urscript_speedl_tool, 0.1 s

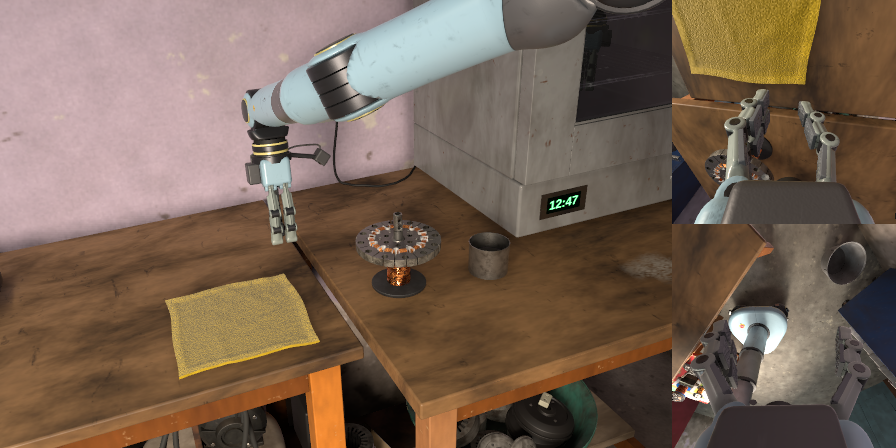R 920 462 900, 0 100 0, 91 0 -41, 104. L -131 530 1026, 4 98 -20, -30 20 93, 35. Camera 1528, -3 45 89, 100 6 0

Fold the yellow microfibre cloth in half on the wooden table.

speedl(in_tool([0.000, 0.000, 0.000, 0.00, 0.00, 0.00]), a=5) # right
rq_move(0) # right
speedl(in_tool([0.000, 0.000, 0.000, 0.00, 0.00, 0.00]), a=5) # left
rq_move(170) # left
